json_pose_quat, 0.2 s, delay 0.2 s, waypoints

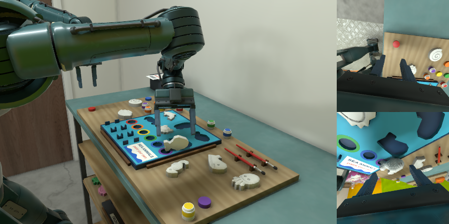R 441 -186 85, -31 -52 -80, 86 -51 0, 86. L 357 249 135, 0 0 -100, 98 -21 0, 41. Base. Camera 3 -742 431, 55 75 -38, 81 -59 1
{"right": {"position": [0.441, -0.186, 0.085], "rotation": [0.160, 0.824, 0.467, -0.277], "gripper": 0.086}, "left": {"position": [0.357, 0.249, 0.135], "rotation": [0.000, -0.779, -0.627, -0.002], "gripper": 0.041}, "base": [0.000, 0.000, 0.000]}

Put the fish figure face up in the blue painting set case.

{"right": {"position": [0.441, -0.185, 0.077], "rotation": [0.159, 0.822, 0.468, -0.283]}, "left": {"position": [0.356, 0.249, 0.134], "rotation": [0.003, -0.776, -0.631, -0.001]}}
